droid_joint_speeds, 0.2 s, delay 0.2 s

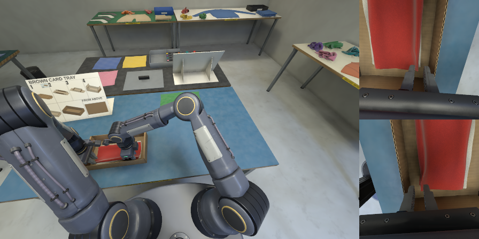R joints -29 76 38 77 -55 66 -5, 359 206 63, -4 0 -100, 100 0 -4, 17. L joints -3 33 -46 111 10 35 -134, 359 413 63, -4 0 -100, -100 0 4, 17. Torso joints 508. Base. Camera 48 -7 735, 62 -8 -78, -13 -99 0

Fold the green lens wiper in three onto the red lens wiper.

[-0.06, -0.18, 0.03, 0.00, 0.06, 0.13, 0.02, 0.85, -0.19, -0.28, -0.13, 0.02, -0.16, 0.17, 0.08, 0.85, 0.000, 0.000, 0.000, 0.00]
